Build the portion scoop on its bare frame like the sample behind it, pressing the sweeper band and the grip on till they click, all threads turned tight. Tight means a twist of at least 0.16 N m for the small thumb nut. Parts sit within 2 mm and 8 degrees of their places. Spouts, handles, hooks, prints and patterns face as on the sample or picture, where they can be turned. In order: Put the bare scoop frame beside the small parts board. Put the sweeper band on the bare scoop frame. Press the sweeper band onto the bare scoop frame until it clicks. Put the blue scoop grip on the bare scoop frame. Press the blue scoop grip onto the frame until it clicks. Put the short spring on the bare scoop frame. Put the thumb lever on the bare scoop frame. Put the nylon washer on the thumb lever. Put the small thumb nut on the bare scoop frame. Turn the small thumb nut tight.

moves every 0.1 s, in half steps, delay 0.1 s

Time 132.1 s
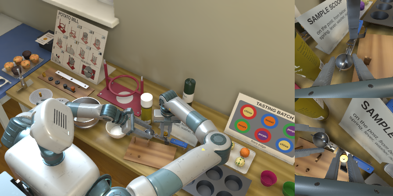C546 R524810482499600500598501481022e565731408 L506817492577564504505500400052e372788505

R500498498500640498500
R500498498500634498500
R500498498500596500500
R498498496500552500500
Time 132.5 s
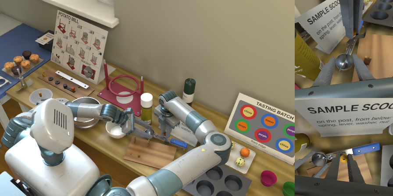C546 R524810482500600500559500419021e565732408 L506817492577564504505500400052e372788505

hold
hold
R500498498500504500504
hold
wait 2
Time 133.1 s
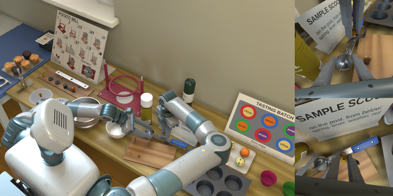C546 R524810482500600500553500415021e565732408 L506817492577564503504500400052e372787505

hold
R500498498500502500516
hold
hold
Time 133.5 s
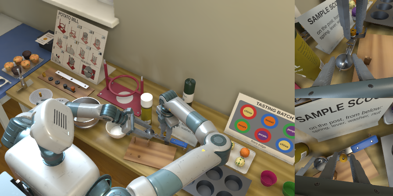C546 R524810482500600500552500415037e565732408 L506817492577564505506500400052e372788505

R498498498
R498490498 L500498498500500500514
R498472498
R500454496502500498500 L500490498
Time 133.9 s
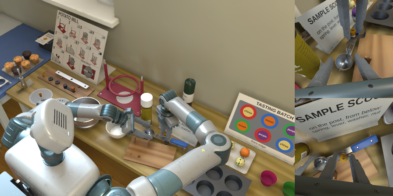C546 R524809482500600500552500414037e565732408 L506817492577564505506500400066e372788505

R503440494506500497500 L498478498
R507438489514500495500 L494462497
R514442481525500492500e532464451 L484450495e501488508
R518452476533500489500 L468442493e482470519
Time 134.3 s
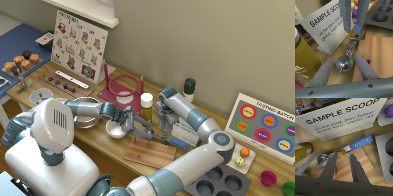C546 R525799481503600507552505415037e568726404 L505812492577564505506500400066e372786506

R523456472537500487500 L447442491e460460521
R521460472539500487500 L430442494
R521460472539500487500 L420446495
R516464473535500487500 L426450495
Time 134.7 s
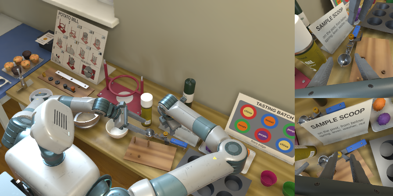C546 R529792477510595530553520418037e575723390 L495802491577564505506500400066e363779509

R516468477531500489500 L438460497
R512476483523500492500 L458472496
L478486498
hold
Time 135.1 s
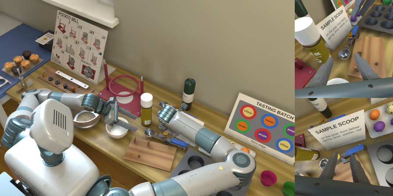C546 R532788474515589544554530421037e579723382 L486797490577564505506500400066e355775509

hold
hold
L498498498
hold
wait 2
